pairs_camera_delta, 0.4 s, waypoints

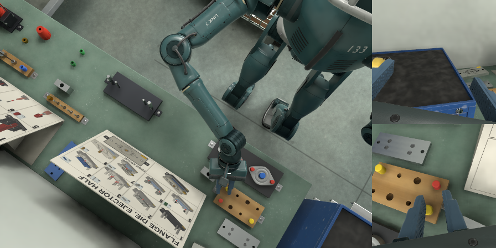R 123 214 1015, -4 77 63, -100 -7 3, 25. L 601 203 758, -65 76 -7, -72 -59 37, 110. Base. Camera 1902, 0 -18 -98

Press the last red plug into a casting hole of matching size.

R: position x=-6 y=+25 z=-4 rotation rx=-0.5 ry=-0.5 rz=-0.8 | L: position x=+0 y=+0 z=+0 rotation rx=+0.0 ry=+0.0 rz=+0.0 | base forward=+0 left=+0 turn_left=+0.0
